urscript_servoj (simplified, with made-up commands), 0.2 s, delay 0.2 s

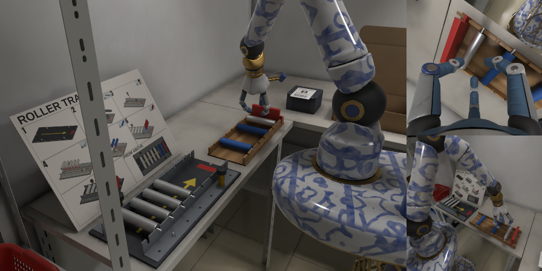R joints 19 25 -27 120 -12 28 -109, 327 -340 90, -8 -32 -94, 23 92 -33, 43, tips 0 -30 147, 25 15 147, -26 15 147. Torso joints 509. Base. Camera 186 778 562, 26 -85 -46, -96 -29 -2
servoj([0.3296, 0.4430, -0.4731, 2.0969, -0.2054, 0.4941, -1.8985])
rq_move(178)
set_thumb([0.000, -0.030, 0.147])
set_index([0.025, 0.015, 0.147])
set_middle([-0.026, 0.015, 0.147])
set_torso([0.509])
set_base([0.000, 0.000, 0.0000])

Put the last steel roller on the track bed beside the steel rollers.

servoj([0.3742, 0.5233, -0.4584, 2.0882, -0.2009, 0.4135, -1.9055])
set_index([0.026, 0.015, 0.147])
set_base([0.000, 0.000, 0.0002])
